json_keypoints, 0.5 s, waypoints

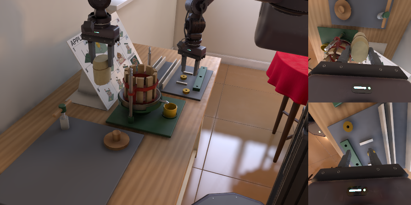R 391 -306 84, 0 1 -100, 98 -21 0, 50. L 590 81 244, 0 1 -100, 99 10 0, 52. Base. Camera 99 827 663, 31 -78 -55, -92 -40 5
{"right": {"points": [391.6, -307.0, 203.6, 357.1, -298.8, 83.7, 425.6, -313.8, 83.4]}, "left": {"points": [589.7, 80.7, 363.6, 625.9, 85.1, 243.7, 554.0, 77.8, 243.5]}, "base": [0.0, 0.0, 0.000]}

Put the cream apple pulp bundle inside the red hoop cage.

{"right": {"points": [391.3, -307.1, 203.8, 356.8, -299.0, 83.9, 425.3, -314.0, 83.7]}, "left": {"points": [521.1, -23.4, 398.1, 555.4, -19.4, 278.1, 487.1, -26.3, 278.0]}}
